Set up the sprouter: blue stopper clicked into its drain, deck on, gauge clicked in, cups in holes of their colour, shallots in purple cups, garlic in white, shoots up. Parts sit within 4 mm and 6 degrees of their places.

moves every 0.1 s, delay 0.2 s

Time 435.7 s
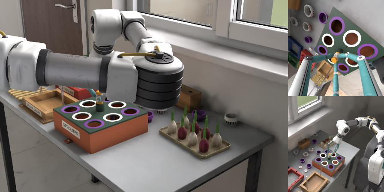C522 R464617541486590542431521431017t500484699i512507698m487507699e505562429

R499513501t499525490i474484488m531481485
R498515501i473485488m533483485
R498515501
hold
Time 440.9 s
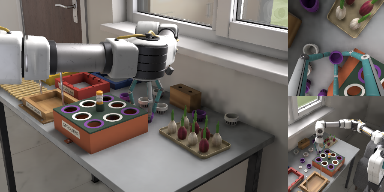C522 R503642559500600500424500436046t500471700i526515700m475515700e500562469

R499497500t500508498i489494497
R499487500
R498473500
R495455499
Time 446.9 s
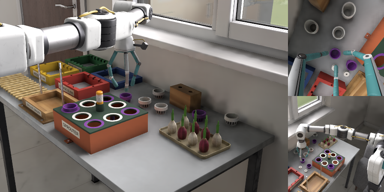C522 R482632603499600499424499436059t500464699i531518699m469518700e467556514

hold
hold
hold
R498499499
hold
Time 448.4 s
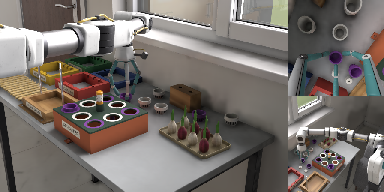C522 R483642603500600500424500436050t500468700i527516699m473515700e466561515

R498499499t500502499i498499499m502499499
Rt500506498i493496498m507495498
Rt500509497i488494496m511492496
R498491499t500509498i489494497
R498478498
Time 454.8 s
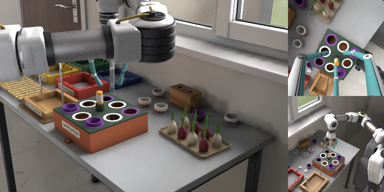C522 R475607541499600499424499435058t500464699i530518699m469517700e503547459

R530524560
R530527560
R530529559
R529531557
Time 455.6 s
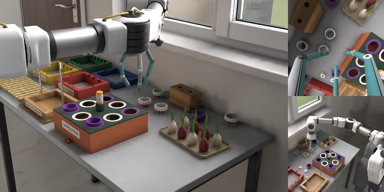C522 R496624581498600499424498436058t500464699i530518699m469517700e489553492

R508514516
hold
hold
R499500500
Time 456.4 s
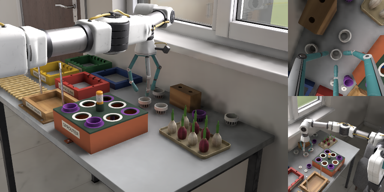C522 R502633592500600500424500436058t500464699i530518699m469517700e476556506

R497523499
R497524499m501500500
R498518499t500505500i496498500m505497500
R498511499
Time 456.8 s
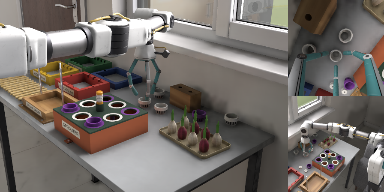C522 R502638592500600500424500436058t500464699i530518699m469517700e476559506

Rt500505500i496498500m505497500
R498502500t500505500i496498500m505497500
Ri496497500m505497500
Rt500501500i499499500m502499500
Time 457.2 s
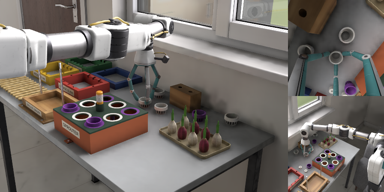C522 R502642592500600500424500436048t500470699i527516699m475515700e476561506

Rt500504499i494496499m507496498
Rt500508498i489494497m511493496
R498496499
R498485497i489494497
R496472494
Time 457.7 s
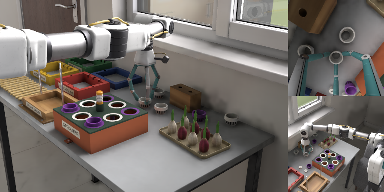C522 R502642592500600500423500436045t500471699i526515700m476514700e475561507

R492460483
R486455471
R483455458
R479458450500500500500
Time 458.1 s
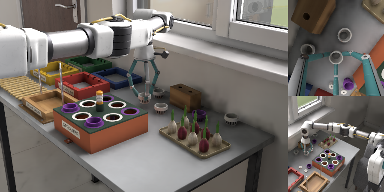C522 R501635591500600500423500436044t500471699i525515699m476514699e479558503

R477463445
R475467442
R474471441
R474475440
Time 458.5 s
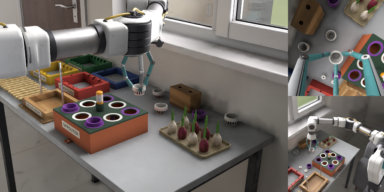C522 R496623578501600501423501436044t500471699i525515699m476514699e493552486

R473480439e520492448
R473484438
R473491437
R473499438
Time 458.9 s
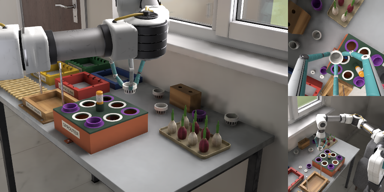C522 R488614559501600501423501436044t500471699i525515699m476513699e501549468

R475510444
R479520453
R485526468
R491526482
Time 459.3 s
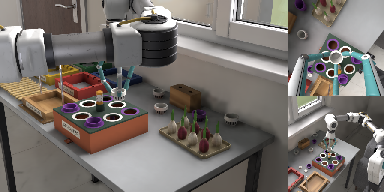C522 R480611539501600501423501436044t500471699i525515699m476513699e505549452

R495517492
R497509498
hold
hold
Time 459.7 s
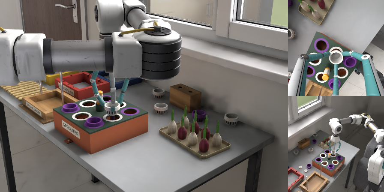C522 R475620528500600500424501436044t500471699i525515699m476513699e506553445

R499499500
hold
R500503500
R500510501
R501516501t500508498m509495498
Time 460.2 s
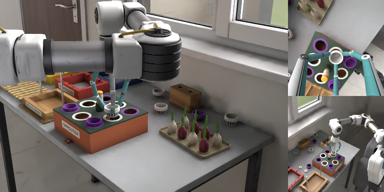C522 R475621528500600500423500436044t500471699i525515699m476513699e506553445

R500516501i490494497
R499512501t500503499i495497499m504498499
R499507501t500499500i500499500m500499500
R499504500t500499500i501500500m499500500
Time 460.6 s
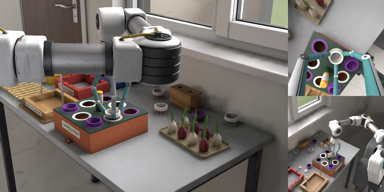C522 R476626528500600500423500436044t500472699i525515699m476514699e506556445

Rt500498500i502501500m499501500
Rt500498500i502501500m498501500
Rt500497500i503502500m497502500
Rt500496500i503502500m495503500
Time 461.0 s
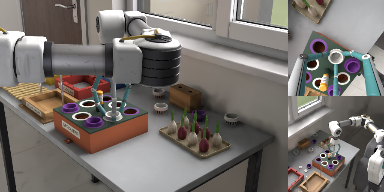C522 R476628528500600500423500436048t500469699i527516700m475514700e506557445

hold
R498496500i502501500m497502500
R499484501500501500500
R501470504500503500500
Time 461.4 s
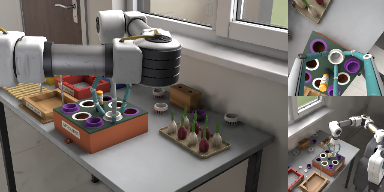C522 R476628528500600500423500436057t500465699i530518700m470517700e506557444

R507458511500505500500
R515454521500508500500
R527463534500511500500e496480524
R536475545500513500500
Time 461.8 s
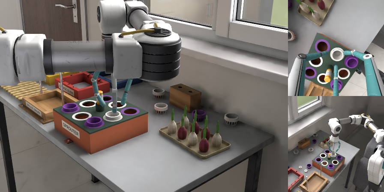C522 R477618530500600500421500438058t500465699i531518699m469518700e506554446

R541490552500515499500
R543503554500516499500
R544513554500516499500
R544520553501516499500
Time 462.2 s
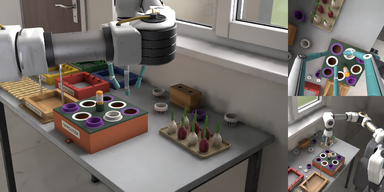C522 R487611542499600500414499449058t500465699i531518699m469518700e504548455

R542526552501516499500
R540531550501515499500
R538535547501514499500
R534536542501512499500
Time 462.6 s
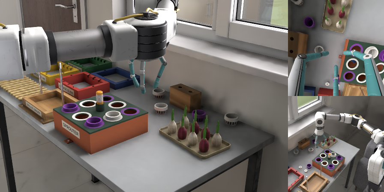C522 R504618562499600499405499468058t500465699i531518699m469518700e500550471

R527532533501509498500
R520526524501506498500
R511516514
hold
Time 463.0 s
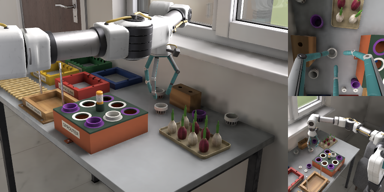C522 R515629575499600499402499480058t500465699i531518699m469518700e492555487

hold
hold
hold
R498510499500501500500
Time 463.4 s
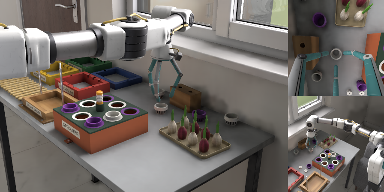C522 R517632577500600500402500482058t500465699i531518699m469518700e489556492

R498520499
R498526499
R498523500t500502500i498499500m503499500
R499515500t500504500i496497500m504498500
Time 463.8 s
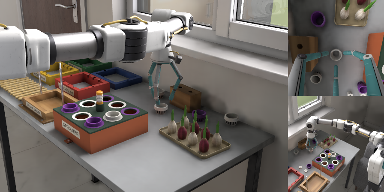C522 R517635577500600500402500483058t500465699i531518699m469518700e489558492

R499509500m504497500
R499504499t500504500i496497500m504497500
Rt500504500i495498500m504497500
Rt500504500i495498500m505498500
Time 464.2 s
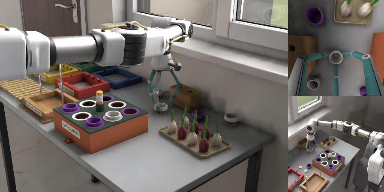C522 R517642577500600500401500483050t500469699i528515700m473515700e488561493

Rt500502500i497499499m504498499
Rt500505498i492495497m509495497
Rt500508498i489493497m512494497
Rm511494497
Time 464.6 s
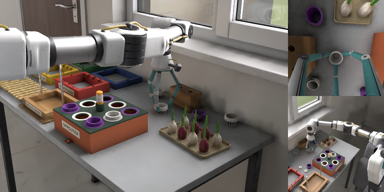C522 R517642577500600500401500483047t500470699i526515700m474514700e488561492

Ri490495498
R498498499m510494497
hold
hold
hold
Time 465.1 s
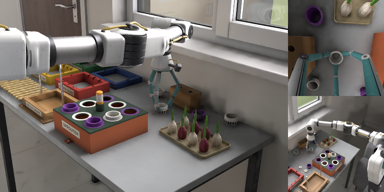C522 R517642577500600500401500483045t500471699i526514699m475514699e488562492

R497485499
R494472496500502499500
R484457490500504499500
R473451482500506500500
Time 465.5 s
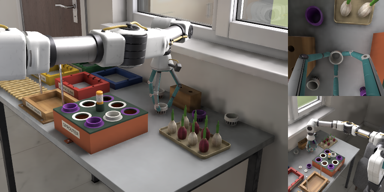C522 R517641577500600500401500483045t500471699i526514699m475514699e488561492

R464449475500508500500
R457451470500509501500
R452454467499510501500
R450458465499511501500
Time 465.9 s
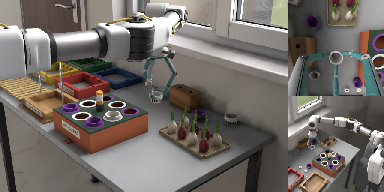C522 R511627573501600501401501489045t500471699i526514699m475514699e494554484

R448461464499511501500
R447464463499512501500
R445467462499512501500i489495497m509493497
R444470462499512501500
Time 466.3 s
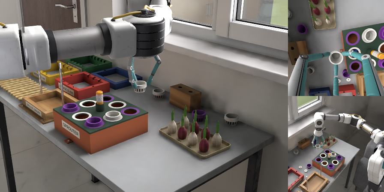C522 R495613562501600501400501501045t500471699i526514699m475514699e499548472

R443474461499512501500e505487482
R442479460499512501500
R441486459499512500500
R442495459499511500500
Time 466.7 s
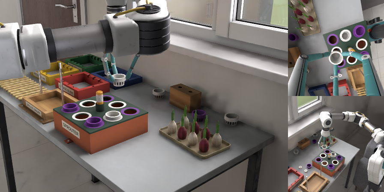C522 R477603549501600501401501514045t500471699i525514699m475514699e502544465

R446509463499510501500
R454524468499508501500
R467540477499507501500
R479549486499506501500i491494498m510494498
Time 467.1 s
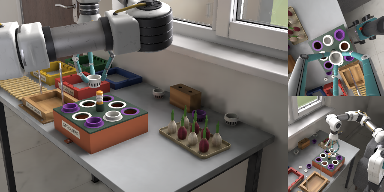C522 R459600536501600501404501527045t500471699i525514699m475514699e502542461

R489547493
R495538497
R498523499
R498511500
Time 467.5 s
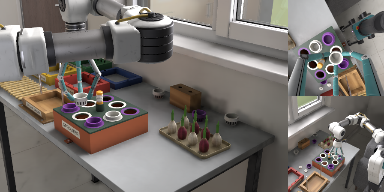C522 R450615530501600500406501534045t500471699i525514699m475514699e503549460

hold
hold
hold
hold
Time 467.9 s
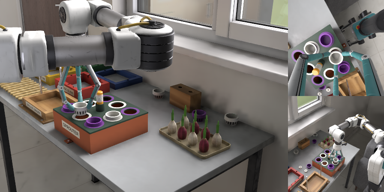C522 R450621530500600499406500534045t500471699i525514699m475514699e503553460

hold
R499499501
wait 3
R500507500
R500515500
R500519500
R500517500t500505499i493495498m508496498
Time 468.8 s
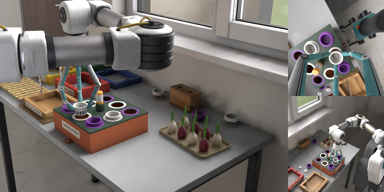C522 R450621530500600500406500534045t500471699i525514699m475514699e503553460

R499511500t500502500i498498500m503499500
R499506500t500499500i500501500m499500500
Rt500499500i501501500m498500500
Rt500498500i501501500m498501500
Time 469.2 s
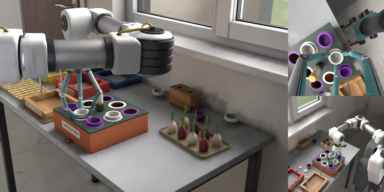C522 R450627530500600499406500534046t500471699i526514699m475514700e503556460

Rt500498500i502501500m498501500
Rt500496500i504502500m496503500
hold
Rt500497500i502502500
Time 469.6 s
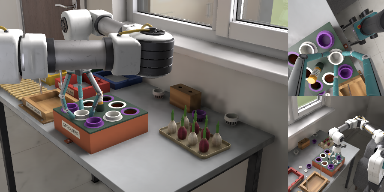C522 R450628530500600500406500534050t500468699i527515700m473515700e503557460

R498493500i501501500
R498481501
R499466504
R500453510
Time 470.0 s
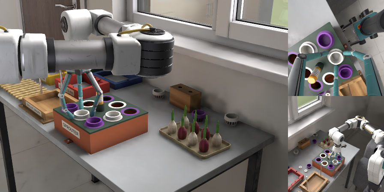C522 R450627530500600499406500534058t500464699i531518699m469518700e503557460

R503449521e496471514
R505453535
R507465548
R509480558
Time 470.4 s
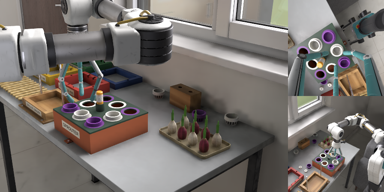C522 R451613534500600500406500534058t500464699i531518699m469518700e503550462

R511494563
R511506565
R511515564
R510522562
